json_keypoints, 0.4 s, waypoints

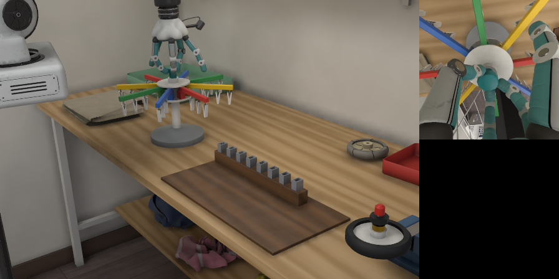R 504 243 1003, 0 0 -100, -76 -66 0, 29, tips 0 -23 146, 89 -29 145, 13 17 146, -12 20 146, -96 -31 142. Base. Camera 73 -1281 1387, 31 88 -36, 94 -35 -5
{"arm": {"points": [503.3, 242.8, 1123.3, 522.0, 258.6, 1003.3, 485.2, 226.7, 1003.3], "thumb": [0.0, -23.1, 145.9], "index": [89.0, -28.6, 144.9], "middle": [12.8, 16.8, 146.3], "ring": [-12.1, 19.5, 146.0], "little": [-96.3, -31.4, 142.2]}, "base": [0.0, 0.0, 0.000]}

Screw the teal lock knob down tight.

{"arm": {"points": [503.0, 242.5, 1123.6, 520.3, 262.9, 1003.7, 486.2, 223.5, 1003.4], "thumb": [0.0, -24.8, 145.5], "index": [89.1, -28.6, 144.8], "middle": [13.6, 18.8, 145.9], "ring": [-13.3, 21.4, 145.5], "little": [-96.0, -31.2, 142.4]}}
